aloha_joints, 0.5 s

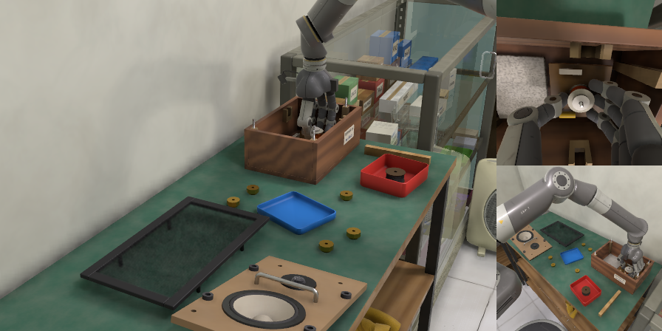R joints 15 68 -36 72 24 60 32, 601 -400 56, -2 -5 -100, -27 -96 5, 43, tips 0 -31 176, 30 25 177, 0 35 178, -30 25 177. Torso joints 843. Base. Camera 378 1218 683, 22 -88 -41, -97 -24 -1
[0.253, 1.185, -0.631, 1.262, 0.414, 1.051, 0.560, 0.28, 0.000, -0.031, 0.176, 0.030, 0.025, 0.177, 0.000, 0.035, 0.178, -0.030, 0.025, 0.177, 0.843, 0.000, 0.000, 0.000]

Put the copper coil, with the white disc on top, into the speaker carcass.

[0.256, 1.191, -0.629, 1.258, 0.417, 1.046, 0.561, 0.18, 0.000, -0.030, 0.175, 0.030, 0.026, 0.177, 0.000, 0.031, 0.178, -0.030, 0.025, 0.177, 0.843, 0.000, 0.000, 0.000]
